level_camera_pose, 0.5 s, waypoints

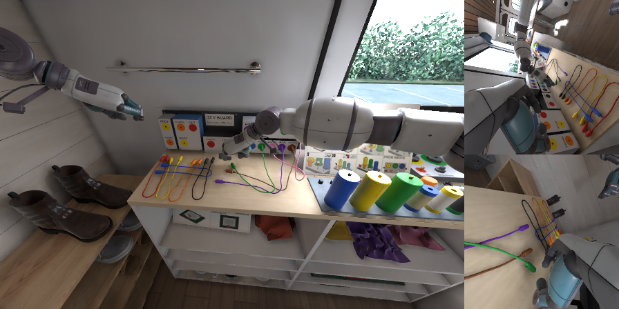R 11 416 558, -2 88 48, -99 5 -14, 14, tips 24 34 134, 26 83 135, 8 54 93. L -336 201 493, 6 76 64, -100 0 9, 14, tips 24 -34 133, 26 -83 135, 8 -54 93. Base. Head 0 35. Camera 455, 0 58 81, 100 0 0
R503604390498588548401505486014t500500500i500500500m500500500 L416550373506576564400500509014t500500500i500500500m500500500 B500500500 E500500

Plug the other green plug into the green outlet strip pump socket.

R500606389493587548401501484014 E502501
